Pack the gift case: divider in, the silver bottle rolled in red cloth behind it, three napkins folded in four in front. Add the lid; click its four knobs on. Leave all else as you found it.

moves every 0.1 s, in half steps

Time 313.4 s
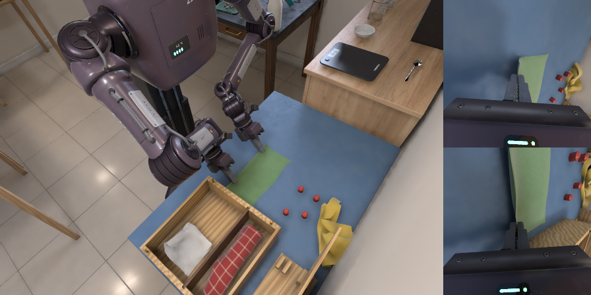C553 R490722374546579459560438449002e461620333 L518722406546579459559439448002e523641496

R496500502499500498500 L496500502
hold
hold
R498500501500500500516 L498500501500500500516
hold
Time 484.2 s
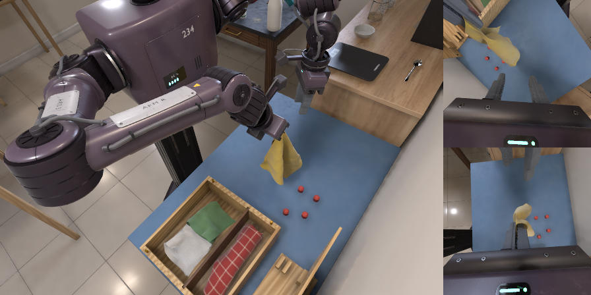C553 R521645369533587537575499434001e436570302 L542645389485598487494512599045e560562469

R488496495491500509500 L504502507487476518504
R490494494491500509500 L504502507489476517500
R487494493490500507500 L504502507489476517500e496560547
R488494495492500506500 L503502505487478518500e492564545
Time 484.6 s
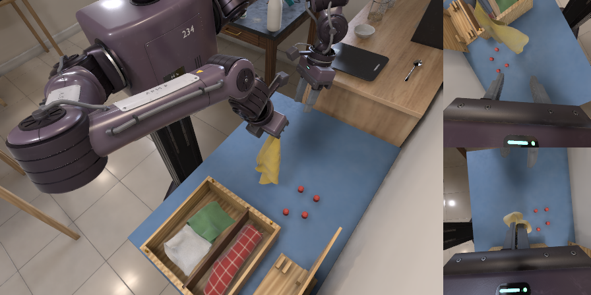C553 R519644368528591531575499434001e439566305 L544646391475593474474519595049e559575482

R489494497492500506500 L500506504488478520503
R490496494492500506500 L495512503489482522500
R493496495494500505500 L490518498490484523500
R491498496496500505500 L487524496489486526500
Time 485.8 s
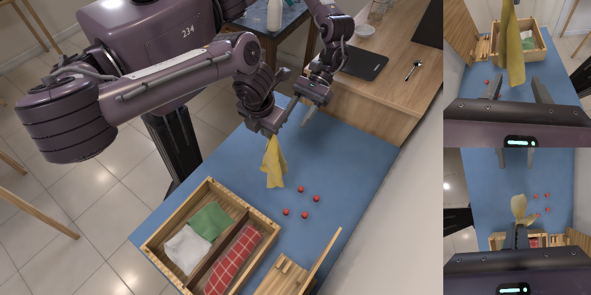C553 R516643365516597518575500434001e444559310 L538661388441555441435510575055e550594497

R492496497496500505500 L489522497487486527505e504496498
R492496497496500505500 L489520497489486526500e504498495
R492498497495500503500 L489520497491488525500e508502489
R492498497495500503500 L492516497492492520500
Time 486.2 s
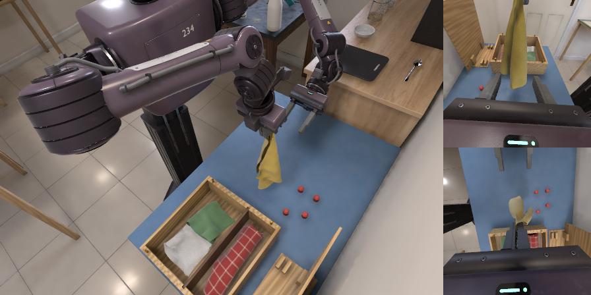C553 R515642365513598514575499434001e446557312 L536666388438538432426502568060e551594496

L493508499495494512500
L496504500
hold
L496498500500500500500
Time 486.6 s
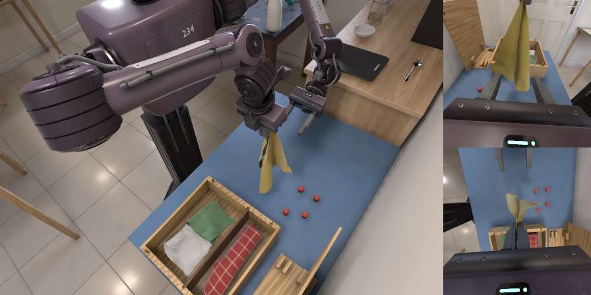C553 R514642365512598513575499434001e446556313 L536667387438535430425500566060e551594495

hold
hold
L498498501
hold
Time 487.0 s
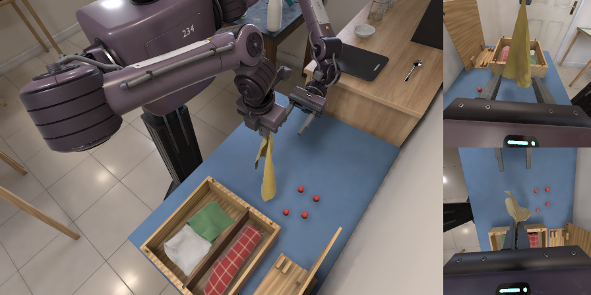C553 R514642365512598513575499434001e446556313 L536667387438535430425500566060e551594495

L497498499
hold
L497498499
hold
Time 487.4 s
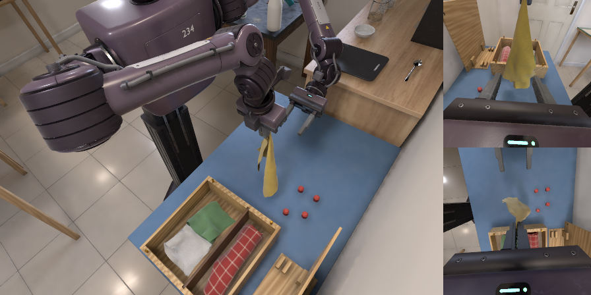C553 R514642365512598513575499434001e446556313 L536667387438535430425500566060e552594495

hold
hold
hold
hold
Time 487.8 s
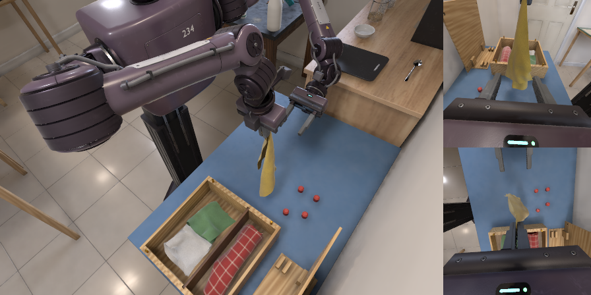C553 R514642365512598513575499434001e446556313 L536667387438535430425500566060e552594495

hold
hold
hold
hold
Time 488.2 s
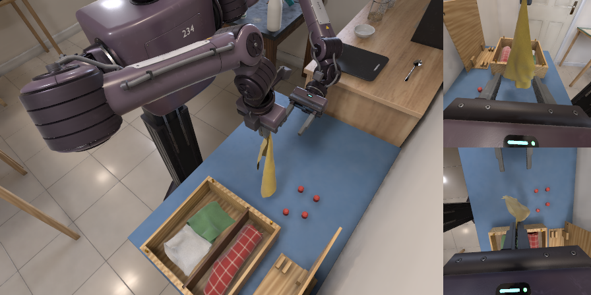C553 R514642365512598513575499434001e446556313 L536667387438535430425500566060e552594495

hold
hold
hold
hold
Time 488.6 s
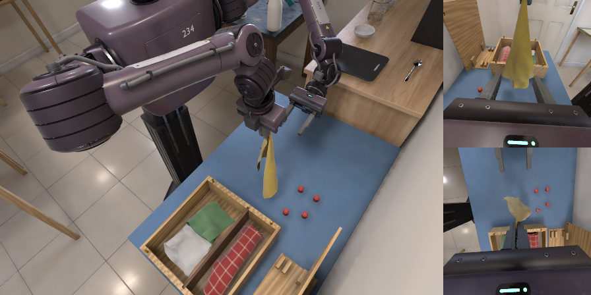C553 R514642365512598513575499434001e446556313 L536667387438535430425500566060e552594495

hold
hold
hold
hold
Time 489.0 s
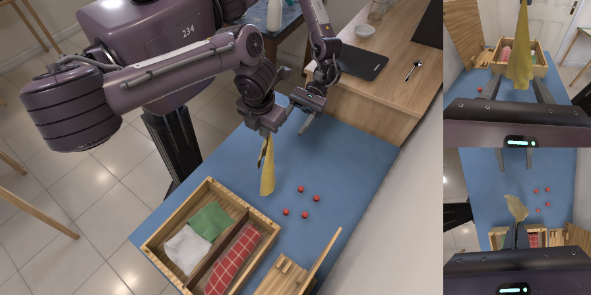C553 R514642365512598513575499434001e446556313 L536667387438535430425500566060e552594495

hold
hold
hold
hold
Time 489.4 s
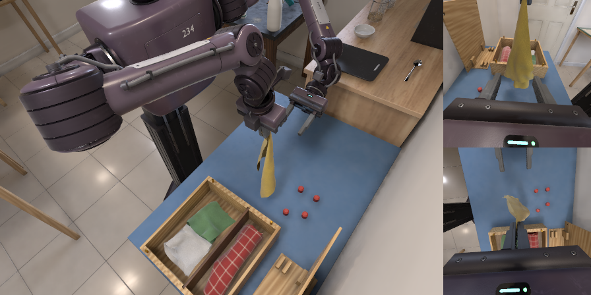C553 R514642365512598513575499434001e446556313 L536667387438535430425500566060e552594495

hold
hold
hold
hold
hold
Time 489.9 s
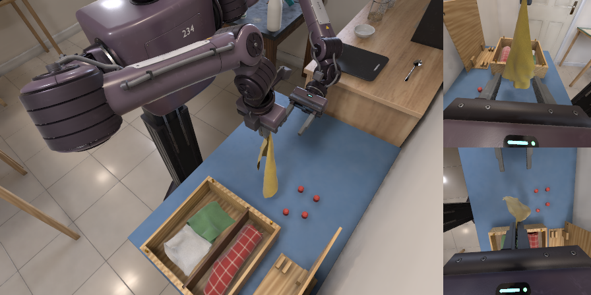C553 R514642365512598513575499434001e446556313 L536667387438535430425500566060e552594495

hold
hold
hold
hold
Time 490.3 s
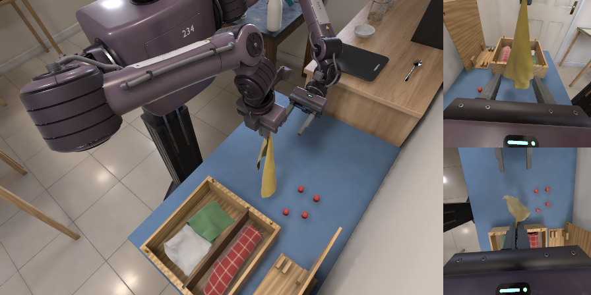C553 R514642365512598513575499434001e446556313 L536667387438535430425500566060e552594495

hold
hold
hold
hold
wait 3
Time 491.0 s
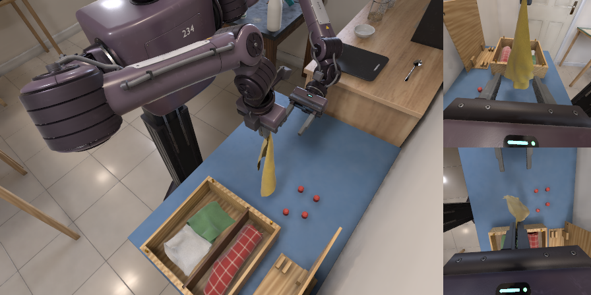C553 R514642365512598513575499434001e446556313 L536667387438535430425500566060e552594495

hold
hold
hold
hold
